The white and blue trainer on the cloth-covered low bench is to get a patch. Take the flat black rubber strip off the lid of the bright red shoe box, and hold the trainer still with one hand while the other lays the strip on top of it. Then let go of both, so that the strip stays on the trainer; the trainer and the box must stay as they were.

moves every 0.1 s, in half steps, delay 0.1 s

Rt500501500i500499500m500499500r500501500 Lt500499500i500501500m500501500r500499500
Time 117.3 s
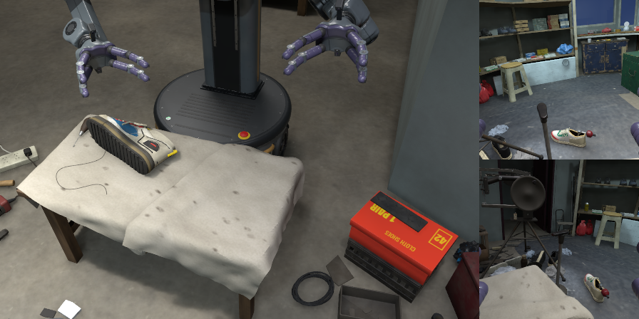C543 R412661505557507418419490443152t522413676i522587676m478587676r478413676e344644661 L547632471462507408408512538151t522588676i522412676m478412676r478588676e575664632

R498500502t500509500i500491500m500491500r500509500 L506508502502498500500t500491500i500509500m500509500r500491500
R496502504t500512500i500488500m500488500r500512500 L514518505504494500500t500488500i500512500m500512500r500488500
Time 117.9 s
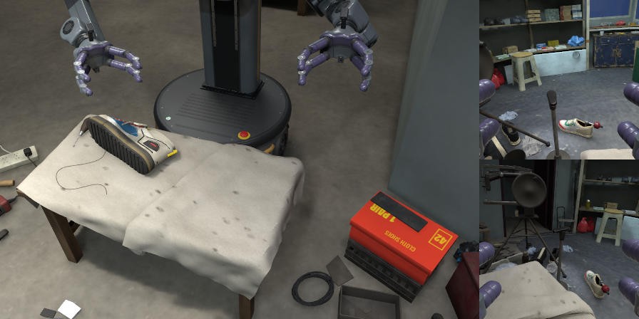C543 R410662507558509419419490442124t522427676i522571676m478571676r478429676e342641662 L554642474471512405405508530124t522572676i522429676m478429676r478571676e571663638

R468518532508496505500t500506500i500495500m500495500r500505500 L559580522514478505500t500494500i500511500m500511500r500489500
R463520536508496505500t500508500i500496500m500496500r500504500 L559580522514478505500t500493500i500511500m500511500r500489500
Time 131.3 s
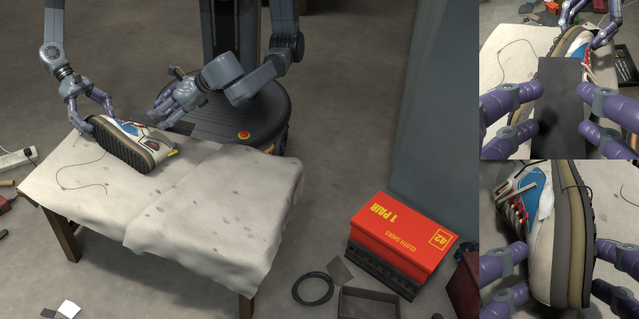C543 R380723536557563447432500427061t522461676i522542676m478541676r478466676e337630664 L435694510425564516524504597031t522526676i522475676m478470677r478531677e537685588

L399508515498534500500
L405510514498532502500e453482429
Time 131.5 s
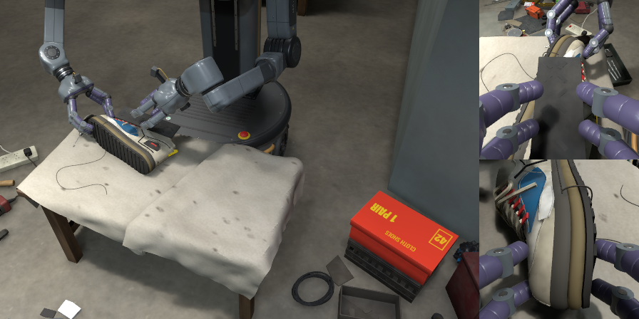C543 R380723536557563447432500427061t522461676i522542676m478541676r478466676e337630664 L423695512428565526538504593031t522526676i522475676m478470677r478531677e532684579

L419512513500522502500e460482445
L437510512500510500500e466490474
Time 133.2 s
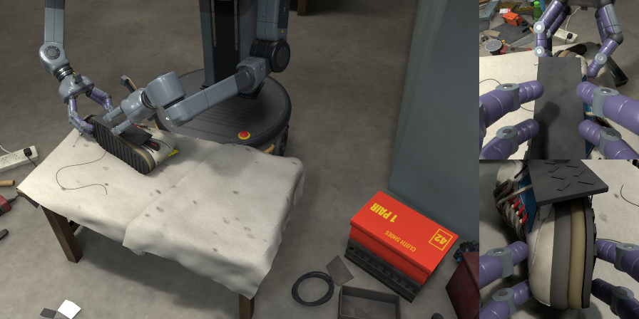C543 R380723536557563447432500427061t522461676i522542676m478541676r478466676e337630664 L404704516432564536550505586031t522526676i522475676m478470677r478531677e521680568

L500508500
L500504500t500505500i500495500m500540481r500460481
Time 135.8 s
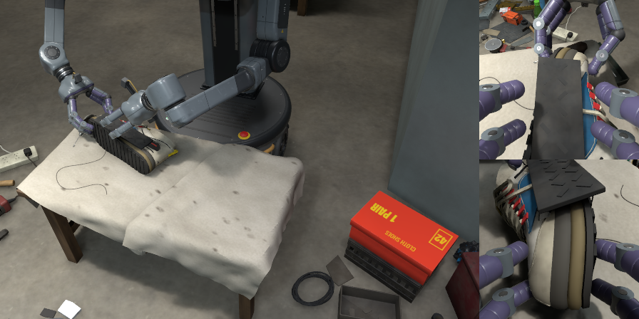C543 R380723536557563447432500427061t522461676i522542676m478541676r478466676e337630664 L404706515432565535550505587069t522544676i522456676m478456676r478544676e521681568

Rt500499500i500501500m500501500r500499500 L512446503i500486500
Rt500498500i500502500m500502500r500498500 L524436506500496500500e514500501
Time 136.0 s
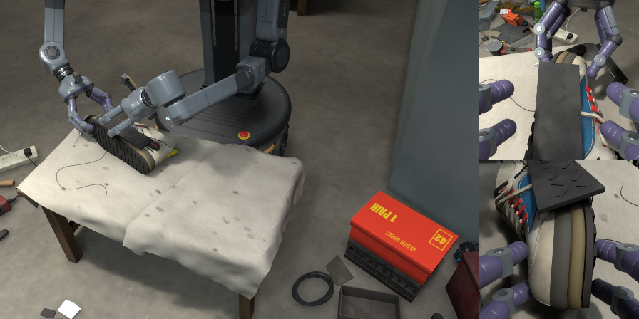C543 R380723536557563447432500427062t522461676i522542676m478541676r478466676e337630664 L405703516432564535550505587091t522556676i522446676m478445676r478554677e521680568

Rt500497500i500503500m500503500r500497500 L534432508500492500500e519504511
Rt500496500i500504500m500504500r500496500 L545434511500490500500e529506516
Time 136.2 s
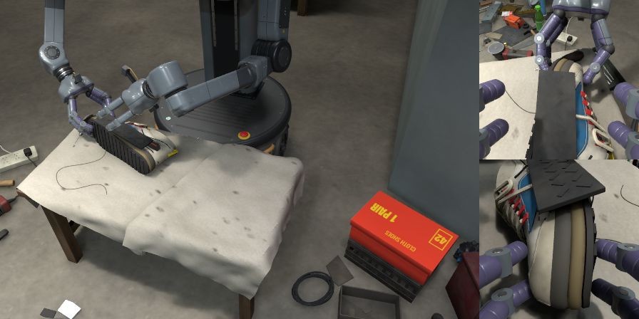C543 R380723536557563447432500427065t522460676i522544676m478543676r478464676e337630664 L407694516432565534548505587109t522564676i522436676m478437676r478563676e523680568

R500500500t500487500i500512500m500512500r500483500 L551440514500490500500e535506518
R496496504t500481500i500519499m500522499r500476500 L557446516502488500500e539506523
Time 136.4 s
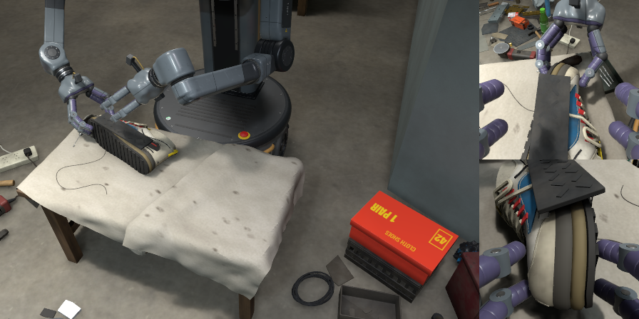C543 R380723536557563447432500427068t522458676i522545676m478545676r478463676e337630664 L410689517431565532546505589109t522564676i522436676m478436676r478564676e526681569

R489490509t500481500i500518499m500522499r500477499 L561450516502488500500e540506525
R481482517i500510500m500510500 L561458514500490500500e538506525
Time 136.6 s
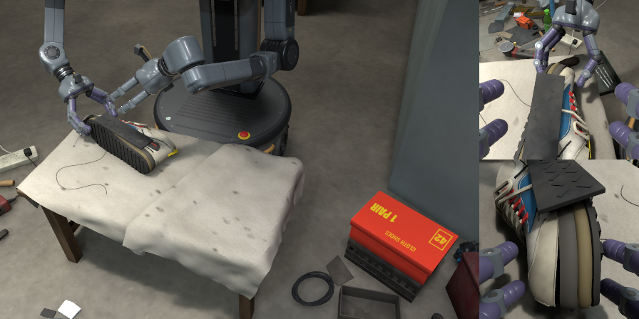C543 R379723536557563447432500427089t522447676i522555676m478555676r478450677e337630664 L418681519429565528540505591109t522564676i522436676m478436676r478564676e530682572

R474472524i500503500r500494500 L555464514500490500500
R470462528 L543474511502492500500
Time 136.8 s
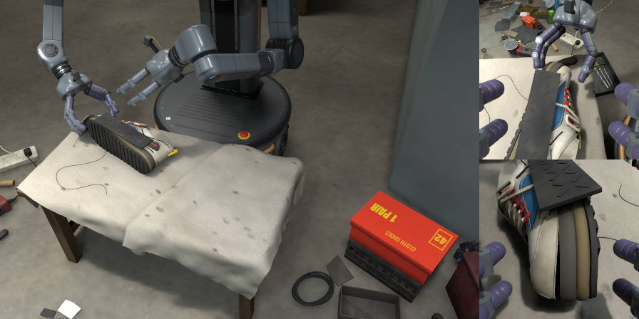C543 R377721538557563447432500427109t522437676i522564676m478567676r478438676e336627665 L425676520428565524536506593109t522564676i522436676m478436676r478564676e535682575

R468452530 L532482508502496500500
R472450526m500499500 L522488505500498500500
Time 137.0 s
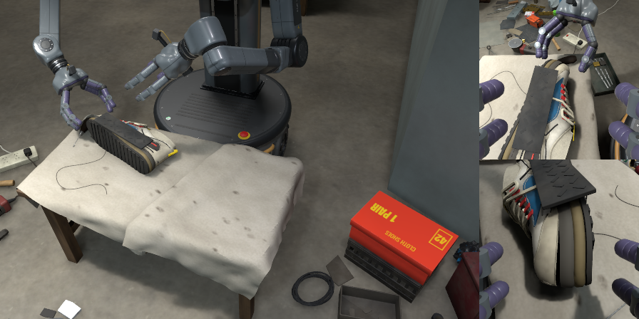C543 R374717541557563447432500427110t522435676i522565676m478566676r478436676e334619666 L430673521427565522533505594109t522564676i522436676m478436676r478564676e538683577

R478452523e478376466 L514492503500498500500e506498502
R479454521e490390469 L508496503e502502506
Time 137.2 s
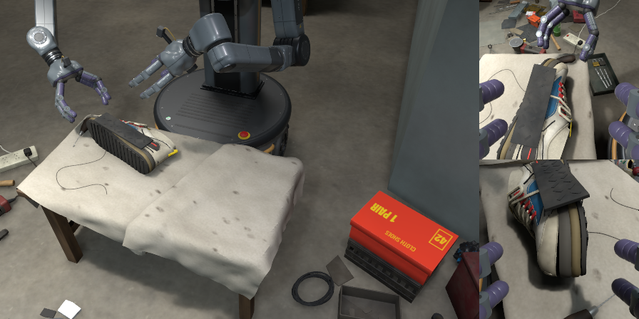C543 R371712544557563447432500427110t522435676i522565676m478565676r478436676e331606665 L432671522426565521532506595109t522564676i522436676m478436676r478564676e540683578

R470448522 L506498502
R472444524 L504498502500500500500
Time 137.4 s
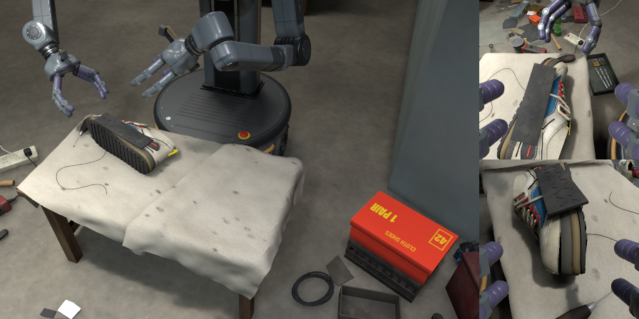C543 R369707546557563447432500426110t522435676i522564676m478565676r478436676e330594661 L433671522426564520531505595109t522564676i522436676m478436676r478564676e540683579

R476442522
R483454517
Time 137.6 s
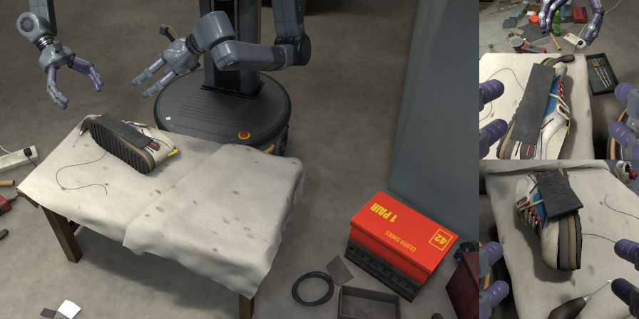C543 R366702548557563447432500427110t522435676i522564676m478565676r478436676e331584660 L434671522426564520531505595109t522564676i522436676m478436676r478564676e541683579

R491472509
R496488504
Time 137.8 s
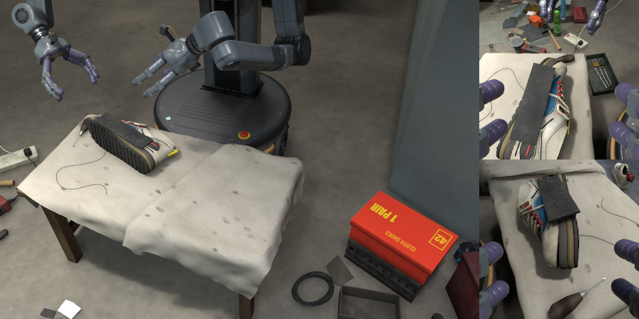C543 R364695551557563447432499427110t522435676i522564676m478565676r478436676e333577660 L434671523426564520531505595109t522564676i522436676m478436676r478564676e541683579

hold
hold
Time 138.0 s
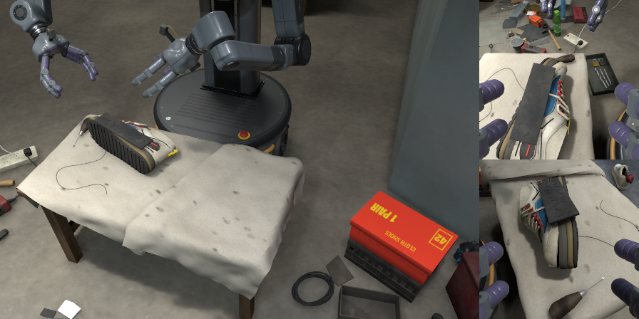C543 R363694551557563447432500427110t522435676i522564676m478565676r478436676e333575661 L434671523426564520531505595109t522564676i522436676m478436676r478564676e541683579

R502500500
hold
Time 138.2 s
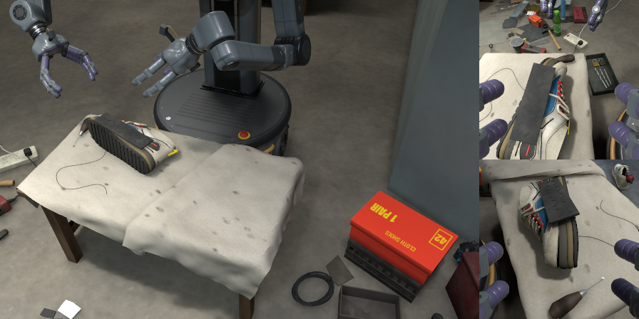C543 R363694551557563447432500427110t522435676i522564676m478565676r478436676e333575661 L434671523426564520531505595109t522564676i522436676m478436676r478564676e541683579

hold
hold
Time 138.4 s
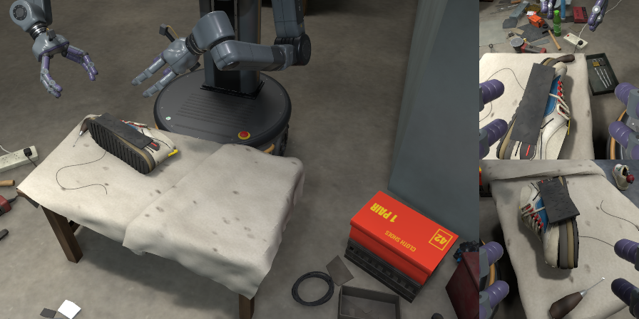C543 R363694551557563447432500427110t522435676i522564676m478565676r478436676e333575661 L434671523426564520531505595109t522564676i522436676m478436676r478564676e541683579

hold
hold
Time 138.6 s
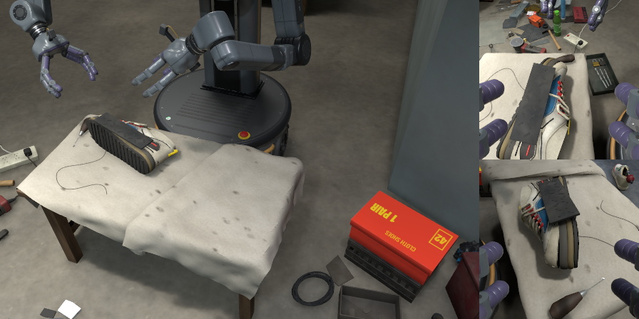C543 R363694551557563447432500427110t522435676i522564676m478565676r478436676e333575661 L434671523426564520531505595109t522564676i522436676m478436676r478564676e541683579

hold
hold
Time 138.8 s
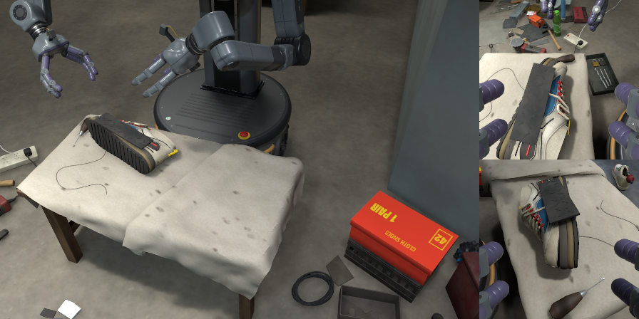C543 R363694551557563447432500427110t522435676i522564676m478565676r478436676e333575661 L434671523426564520531505595109t522564676i522436676m478436676r478564676e541683579

done
